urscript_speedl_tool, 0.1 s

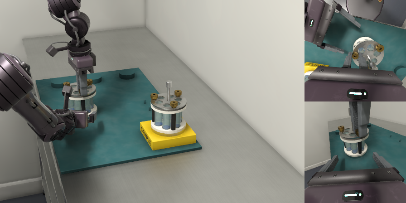R -239 698 1325, 5 35 94, 100 1 -5, 110. L -218 633 1368, 0 100 0, -42 0 91, 19. Base. Camera 748, 0 44 90, 100 0 0

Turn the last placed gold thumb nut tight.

speedl(in_tool([0.000, 0.000, 0.000, 0.00, 0.00, 0.00]), a=5) # right
rq_move(1) # right
speedl(in_tool([0.000, 0.000, 0.000, 0.00, 0.00, 0.00]), a=5) # left
rq_move(175) # left
set_base([0.000, 0.000, 0.00])
